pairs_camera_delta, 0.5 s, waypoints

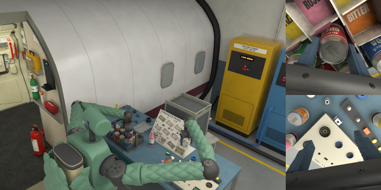R 349 385 1909, -3 89 46, 96 -9 25, 76. L -143 373 2258, -3 89 46, 0 46 -89, 51. Base. Camera 1447, 3 -89 -46

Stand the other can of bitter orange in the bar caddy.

R: position x=-8 y=+6 z=+2 | L: position x=+0 y=-10 z=-5 grip=+15 | base forward=+0 left=+0 turn_left=+0.0
